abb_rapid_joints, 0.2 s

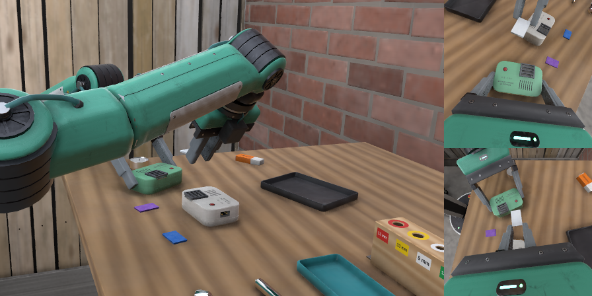R joints 69 21 -53 61 -86 97 -76, 711 -106 932, -22 54 -81, 93 36 -1, 21. L joints 44 19 -47 100 -133 72 0, 644 -20 872, 40 -55 -74, -81 -58 -1, 96. Torso joints 594. Camera 491 -905 1171, 30 92 -26, 95 -30 4
T_ROB_R: MoveAbsJ [69.0,21.3,-53.5,60.8,-86.3,96.5,-75.6], vmax, fine, tool0;
T_ROB_R: g_MoveTo 21.0;
T_ROB_L: MoveAbsJ [43.8,18.6,-47.1,99.8,-133.4,71.8,-0.4], vmax, fine, tool0;
T_ROB_L: g_MoveTo 95.7;
Set_torso [593.9];

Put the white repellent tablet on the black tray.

T_ROB_R: MoveAbsJ [68.5,22.1,-53.0,62.1,-88.4,91.3,-67.2], vmax, fine, tool0;
T_ROB_R: g_MoveTo 0.1;
T_ROB_L: MoveAbsJ [43.7,18.6,-47.2,99.7,-133.4,71.7,-0.5], vmax, fine, tool0;
T_ROB_L: g_MoveTo 85.7;
